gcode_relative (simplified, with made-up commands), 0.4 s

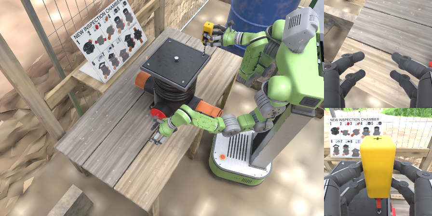R 441 -63 583, 95 -21 -25, -21 -98 0, 34, tips 18 -24 146, 18 26 146, -18 26 146, -18 -25 146. L 589 414 278, 55 14 -82, 10 -99 -10, 45, tips 19 30 147, 18 -31 146, -18 -31 147, -18 31 147. Base. Camera 383 1004 1474, 15 -53 -83, -96 -27 0

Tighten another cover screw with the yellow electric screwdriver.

T1 G91 G1 X0.0 Y-0.4 Z2.1 A0.0 B-0.2 C0.8 S19.5
T2 G91 G1 X0.0 Y0.0 Z0.0 A0.0 B0.0 C0.0 S45.6
